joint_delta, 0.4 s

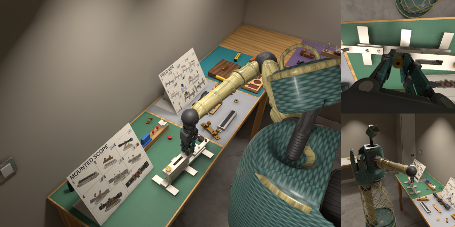R joints 93 63 65 130 76 72 90, 535 -259 135, 1 0 -100, 35 94 0, 23. Torso joints 834. Base. Camera 46 705 1347, 39 -63 -66, -85 -53 1

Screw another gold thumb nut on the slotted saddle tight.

R474509530501494507983477 B500500500
